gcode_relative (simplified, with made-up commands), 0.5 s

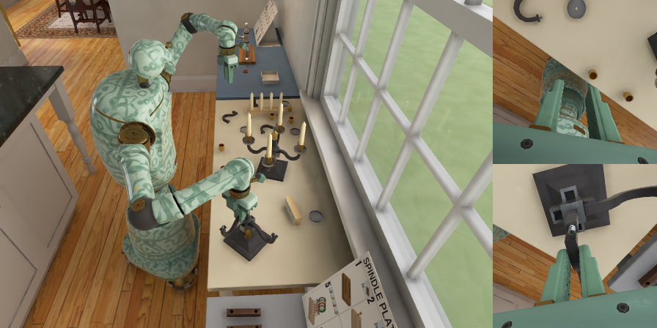R 444 -444 178, -1 0 -100, 73 -68 -1, 12. L 412 222 335, 0 -1 -100, 42 -91 0, 26. Base. Camera 437 -1107 1023, 3 74 -68, 100 -4 0

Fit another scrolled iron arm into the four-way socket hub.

T1 G91 G1 X5.0 Y-1.4 Z-11.2 A-0.5 B0.3 C0.0 S0.2
